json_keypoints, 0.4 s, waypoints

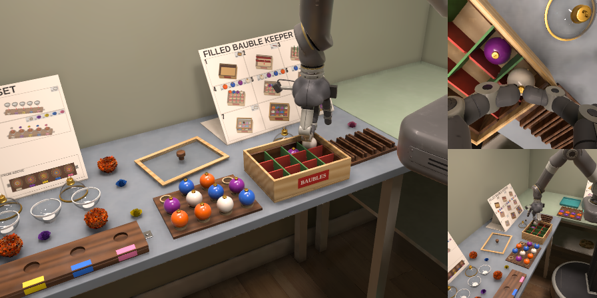R 506 -7 876, 0 0 -100, 50 -87 0, 2, tips 0 -15 158, 30 106 170, 0 10 160, -30 106 171. Base. Camera -213 811 1455, 70 -51 -49, -62 -78 -7
{"arm": {"points": [505.5, -6.7, 996.3, 500.5, 2.7, 876.2, 511.5, -16.5, 876.3], "thumb": [0.0, -14.9, 158.0], "index": [30.3, 106.1, 170.5], "middle": [0.0, 10.5, 160.3], "ring": [-30.3, 105.9, 170.6]}, "base": [0.0, 0.0, 0.000]}

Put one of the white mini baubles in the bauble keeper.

{"arm": {"points": [506.4, -8.1, 988.8, 501.2, 1.1, 868.9, 511.3, -16.2, 868.8], "thumb": [0.0, -11.8, 156.3], "index": [30.3, 106.7, 169.9], "middle": [0.0, 6.0, 157.8], "ring": [-30.3, 105.9, 170.7]}, "base": [-0.1, 0.0, 0.000]}
